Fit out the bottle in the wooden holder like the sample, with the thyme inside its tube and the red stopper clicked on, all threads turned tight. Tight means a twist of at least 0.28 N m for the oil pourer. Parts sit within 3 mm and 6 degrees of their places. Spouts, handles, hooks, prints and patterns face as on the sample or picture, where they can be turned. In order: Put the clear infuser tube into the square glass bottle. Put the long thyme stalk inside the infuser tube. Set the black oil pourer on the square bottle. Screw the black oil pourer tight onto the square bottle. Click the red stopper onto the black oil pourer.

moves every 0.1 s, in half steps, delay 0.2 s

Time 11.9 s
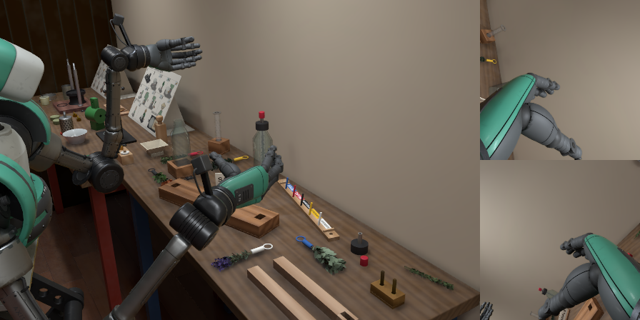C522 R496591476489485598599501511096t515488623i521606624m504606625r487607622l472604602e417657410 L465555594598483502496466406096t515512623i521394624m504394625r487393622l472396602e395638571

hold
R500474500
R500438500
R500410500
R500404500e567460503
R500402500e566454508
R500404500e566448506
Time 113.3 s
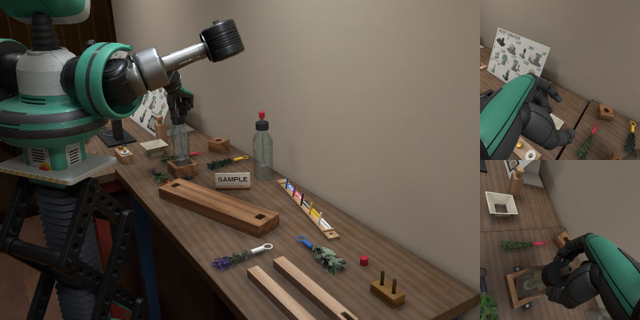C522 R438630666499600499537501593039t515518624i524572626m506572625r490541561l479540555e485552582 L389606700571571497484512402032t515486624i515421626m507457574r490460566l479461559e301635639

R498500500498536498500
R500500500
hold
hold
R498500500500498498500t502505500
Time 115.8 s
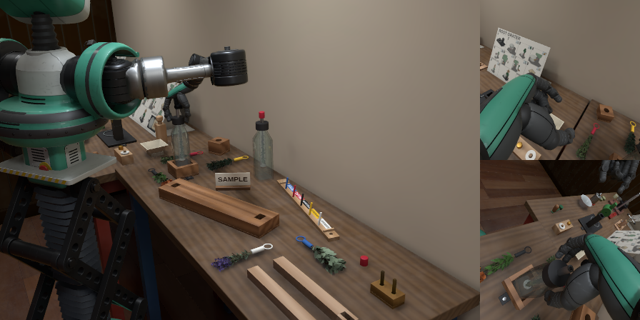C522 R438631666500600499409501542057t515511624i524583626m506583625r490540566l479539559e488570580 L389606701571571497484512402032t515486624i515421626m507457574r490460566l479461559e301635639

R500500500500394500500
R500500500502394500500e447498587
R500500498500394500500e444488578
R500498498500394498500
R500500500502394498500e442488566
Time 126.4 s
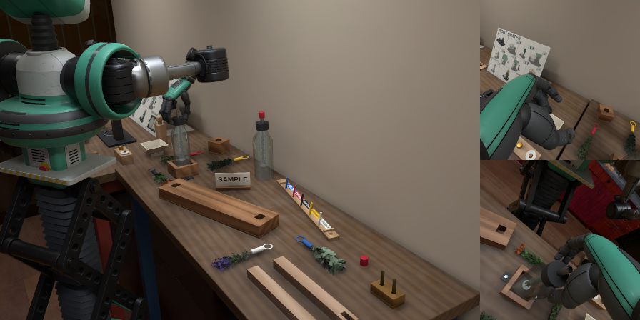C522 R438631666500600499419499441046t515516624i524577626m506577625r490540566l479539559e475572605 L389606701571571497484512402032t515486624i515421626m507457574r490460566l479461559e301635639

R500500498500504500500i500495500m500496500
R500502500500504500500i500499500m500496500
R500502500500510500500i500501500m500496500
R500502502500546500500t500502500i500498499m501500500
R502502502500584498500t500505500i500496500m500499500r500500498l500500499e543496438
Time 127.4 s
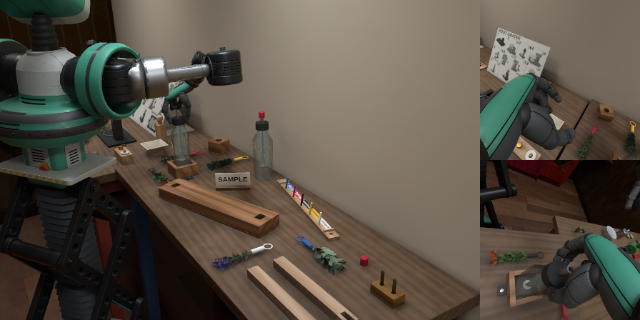C522 R438631666501600498402501519039t513517624i524572626m506572625r491540564l479539557e485571589 L389606701571571497484512402032t515486624i515421626m507457574r490460566l479461559e301635639

R500498502502590502500t505504500r499501498e509456458
R500498502502584500500
R498498500500580500500
R498500500500578500500e503500493
R498500498498586500500e503530504 Le500502498
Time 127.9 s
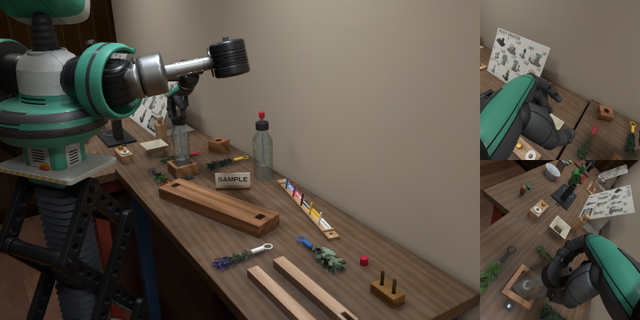C522 R438631667501600499448501586039t513517624i524571625m506571625r490541561l478540555e489563575 L389606701571571497484512402032t515486624i515421626m507457574r490460566l479461559e301635639

R500500500500596500500
R503498504502582498500
R503498504502544498500
hold
hold
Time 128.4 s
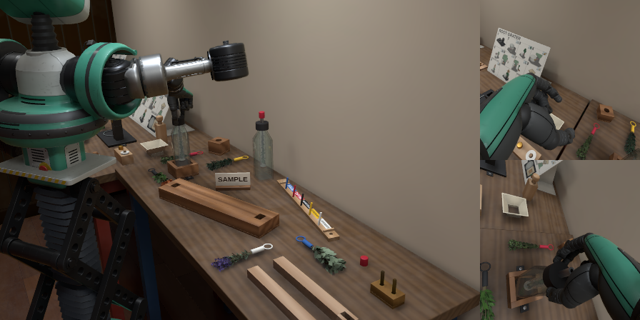C522 R438631667500600499516501599039t514516625i524570625m507572625r490541561l478540555e489566578 L389606701571571497484512402032t515486624i515421626m507457574r490460566l479461559e301635639

hold
hold
R500500500500522500500t505509499i499497500m500496499
R500500500500542500500t506523495i498491498m499490497
R500500500500550500500t507538488i497483495m499483494r500500499l501500499
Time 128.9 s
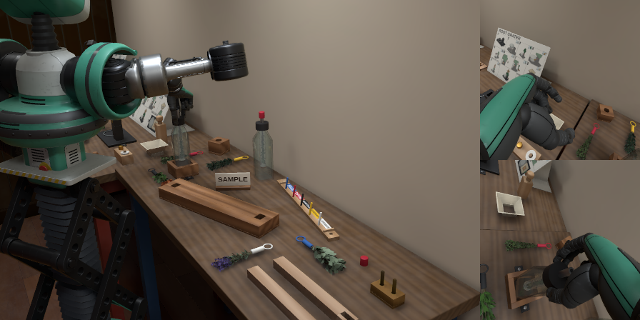C522 R438631667500600499519501598039t513516624i524570625m507571625r490541561l478540555e488566579 L389606701571571497484512402032t515486624i515421626m507457574r490460566l479461559e301635639

R502500502500548500500t510545483i497479493m499479492r500501497l500501498
R502500502500532498500
Rt515545482i497478493m499477491l500501498
R502500500498504500500r500501498l500501498
Rt516545482m498476490r500501498
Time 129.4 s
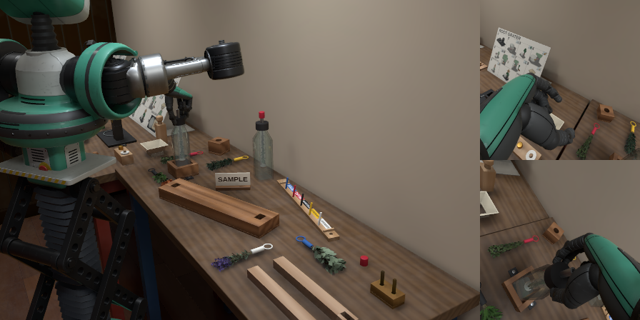C522 R438631667501600499551500586035t508519624i525568625m507571625r490542558l478541553e486567586 L389606701571571497484512402032t515486624i515421626m507457574r490460566l479461559e301635639

hold
R502500500500504500500t517545481l501500499
R502500500500520500500
R504500497500534500500t518546481i495479492r500500499
R504500499498528500500
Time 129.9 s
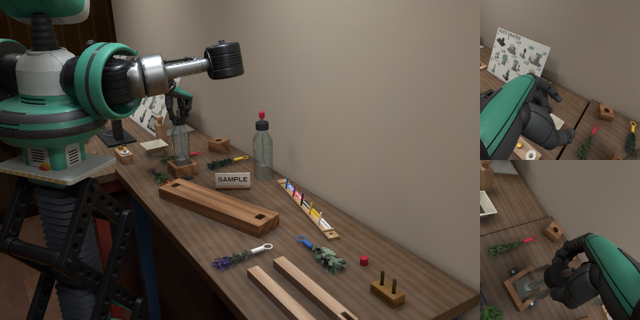C522 R438631667500600499553501585035t509519624i525567625m508571625r490543556l478542551e486566587 L389606701571571497484512402032t515486624i515421626m507457574r490460566l479461559e301635639

R504500499498514500500t520546481i495478492
hold
R504500497t522546480
Rt517536489i497484495m498481493
R504500499500496498500t507513498i499494498m499493498
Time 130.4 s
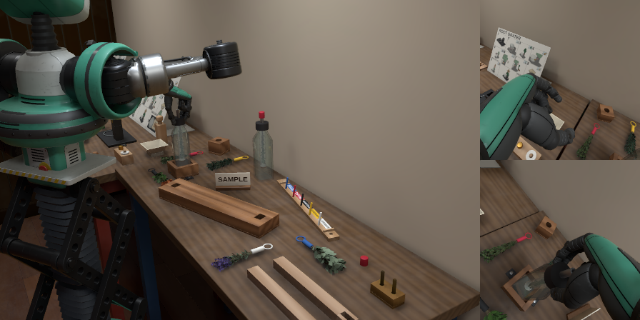C522 R438631667500600499564501577035t507519624i524567625m508571625r490543556l478542551e484567590 L389606701571571497484512402032t515486624i515421626m507457574r490460566l479461559e301635639

R502500498500490498500t500499500i500501500m500501500e505492491
R502500498500486500500t500499500
R502500498498484500500t500499500i500502500m500502500
R502500500498482500500t501499500i499502500m500502500
R500500500500482500500t502496499i499506500m500506500r500499501l500499501
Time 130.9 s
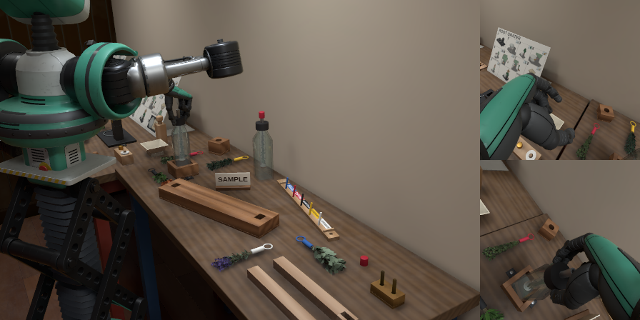C522 R438631667501600499558500582040t507516624i525569625m508573625r490543556l478542551e485566589 L389606701571571497484512402032t515486624i515421626m507457574r490460566l479461559e301635639

R500500500500488500500t505492500i499512500m499511500r500497503l500500503
Rt506493500r500498506l501498505
Rt505497501m499505500r500499504l500499503
Rt503501500m499500500r500500503l501498505
Rt502503500r500500502l500499504
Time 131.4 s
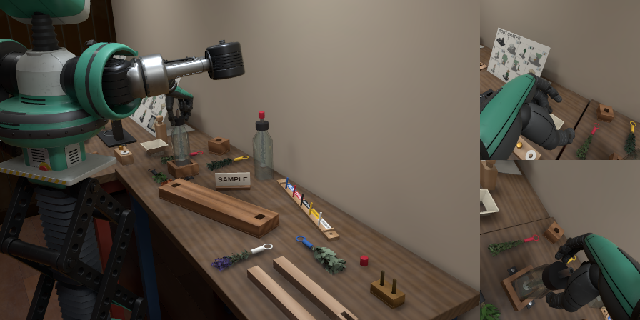C522 R438632667501600498549501587058t512509624i524581625m507583625r490540560l479541555e486566586 L389606701571571497484512402032t515486624i515421626m507457574r490460566l479461559e301635639

Rt501502500l501499503
R500498498r500500502l500500502
R500496498r500500502
R500478500r500500502l500500501
R500456500r500500502
R500436500
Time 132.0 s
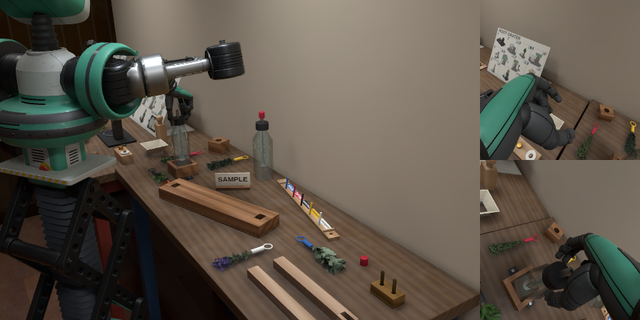C522 R438631666501600498549501587056t515511624i524582625m506583625r490540564l479539559e486566586 L389606701571571497484512402032t515486624i515421626m507457574r490460566l479461559e301635639

R500428500500500502500e500468488
R500444500
hold
R500496500
hold
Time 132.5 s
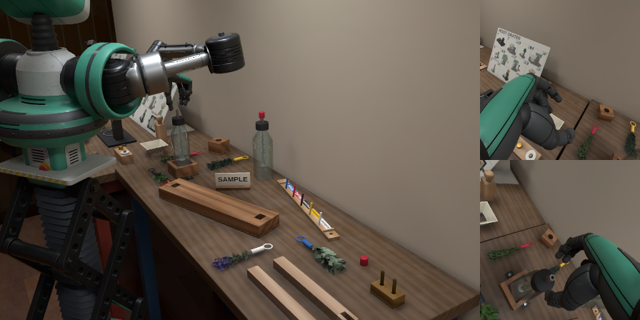C522 R438617667500600499549501587056t515511624i524582625m506583625r490540566l479539560e486560584 L389606701571571497484512402032t515486624i515421626m507457574r490460566l479461559e301635639

hold
Rt501499501i500502501m500498500
Rt501493501i498509501m499485493
Rt500485501i494517501m499468476
Rt500480499i494518499m500465458
Rt500484498i494514497m500479460
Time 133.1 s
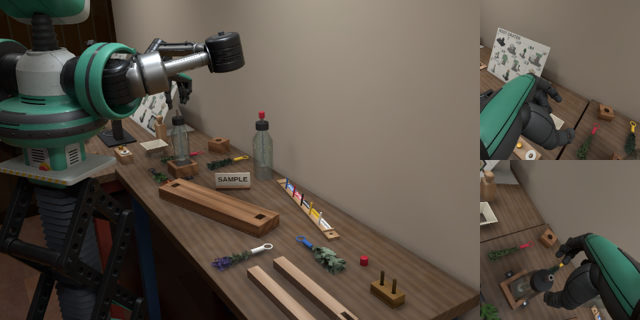C522 R438616667500600499549501587058t515507625i523588626m506574622r490540566l479539560e486560584 L389606701571571497484512402032t515486624i515421626m507457574r490460566l479461559e301635639

Rt500491498i498507498m500491475
Ri497504498m501498489
Ri499501499m500499495
hold
hold
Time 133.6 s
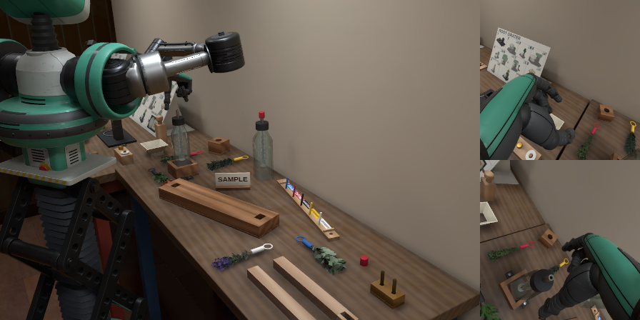C522 R438616667500600499549501587071t515488623i516605624m506544576r490540566l479539560e486560584 L389606701571571497484512402032t515486624i515421626m507457574r490460566l479461559e301635639

hold
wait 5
R529506465499508504500t500505501i499496501
R557512428497518509500t500511501i499486502
R573514409498524512500t500515501i500482502
R573514409498524512500t500513500i500484501
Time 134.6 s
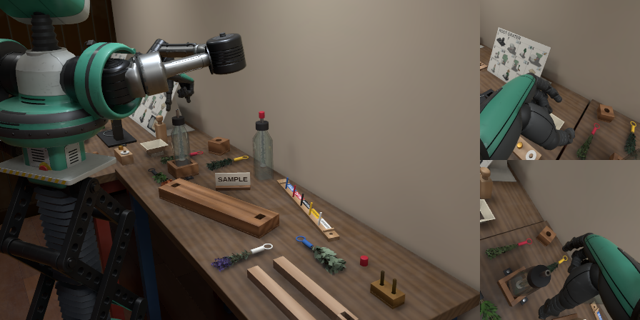C522 R442617662498600498552503585068t515491624i515603624m506544574r490540566l479539560e487561581 L389607701571571497484512402032t515486624i515421626m507457574r490460566l479461559e301635639

R571514412496524513500t500512500i500488500
R569516414496524513500t500513500i500488500
R569516414496524513500t500514500i500488500
R569514412496522511500t500512500i500490500
R569514412496522511500t500509500i500495500
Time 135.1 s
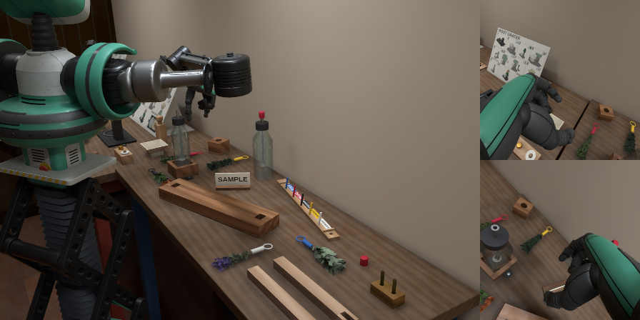C522 R460621639485599498569511572035t515511624i515579625m506544574r490540566l479539560e491568549 L389606701571571497484512402032t515486624i515421626m507457574r490460566l479461559e301635639

R571516412496524513500t500502499i500494499
R571516412496524513500t501515496i502481495m500500498r500500498l500500498e445528399 Le502500500
R571516412496524511500t500501500i500499500m500500501r500500501l501500500e441528410
R569516414498524511500t501510498i501491498m500500499r500500499l500500499e437528423
R569518412497524509500t500494502i499510502m500500501r500500501l500500501
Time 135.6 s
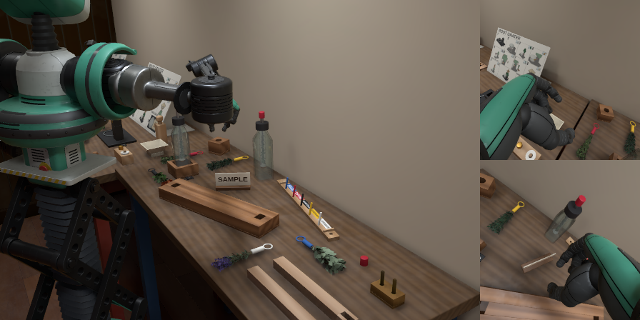C522 R478625616474597500580522555011t515527623i516563623m506544573r490540565l479539559e480575519 L389606701571571497484512402032t515486624i515421626m507457574r490460566l479461559e301635639

R569516412499524506500i499506501
R567522410497524505500m500500501r500500501
R567522412499524504500e445514458
R567522414500524502500e448512464
R565524415502526500500e451514471
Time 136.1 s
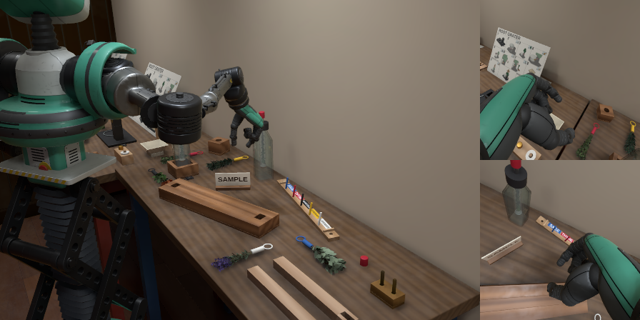C522 R495630593468595505589528536019t515523624i515571625m506544574r490540566l478539560e463579501 L389606700571571497484512402032t515486624i515421626m507457574r490460566l479461559e301635639

R565526413502526498500
R565528413501526496500
R563528413501526494500e465504483
R563530415503526491500e468512487
R561532415502526489500e470512489
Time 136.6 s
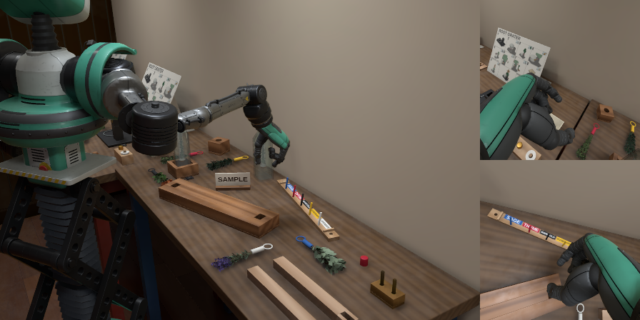C522 R513637571471595514595527516020t515522624i515571625m506544574r490540566l478539560e451582494 L389606701571571497484512402032t515486624i515421626m507457574r490460566l479461559e301635639

R561534415502528488500e474514492
R561534415504528487500e479510493
R561534415504528487500e491492495
R561534415502528486500e497486496
R562534417502526486500e508476499
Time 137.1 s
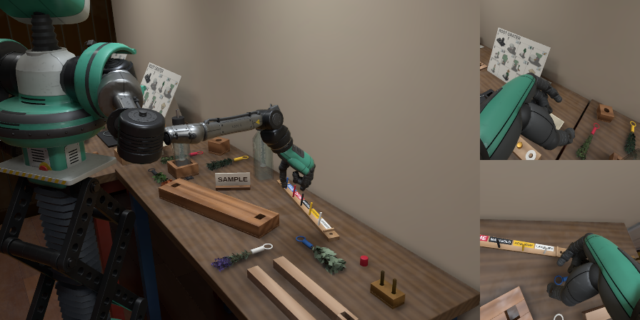C522 R530646549484596523598518493020t515522624i515571625m506544574r490540566l478539560e444585491 L389606701571571497484512402032t515486624i515421626m507457574r490460566l479461559e301635639

R562534417504526487500
R562532417504528487500
R562534417504528485500
R562534417502528486500
R562534417502528488500
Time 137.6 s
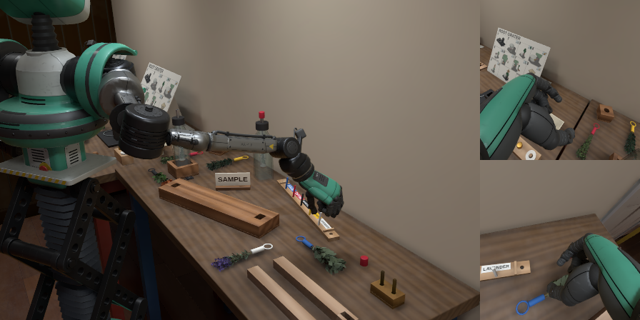C522 R547655527501596528595508469020t515522624i515571625m506544574r490540566l478539560e446583492 L389606701571571497484512402032t515486624i515421626m507457574r490460566l479461559e301635639

R562534419504528487500e528534522
R559532426504526487500e530536526
R537520454501516492500
R516506483499506496500
hold
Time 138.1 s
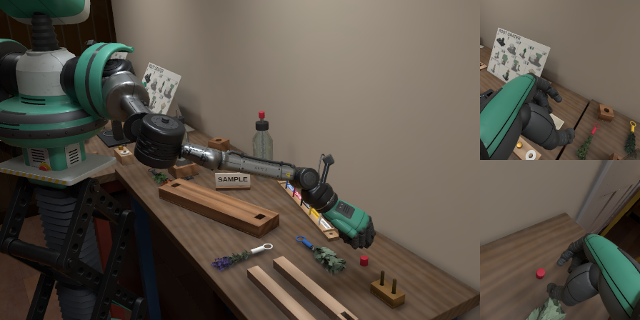C522 R563664507518594529586500448020t515522624i515571625m506544574r490540566l478539560e452590496 L389606701571571497484512402032t515486624i515421626m507457574r490460566l479461559e301635639

hold
hold
hold
R500500502
R500500502
R500500502
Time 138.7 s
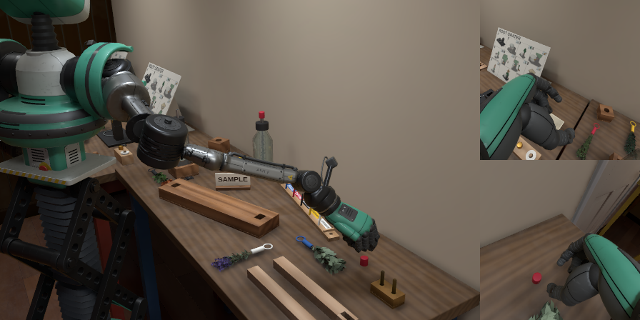C522 R564664506519594528585499447020t515522624i515571625m506544574r490540566l478539560e453591497 L389606701571571497484512402032t515486624i515421626m507457574r490460566l479461559e301635639

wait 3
R506520511
R511540520
R516544524
R513540520
R508532515
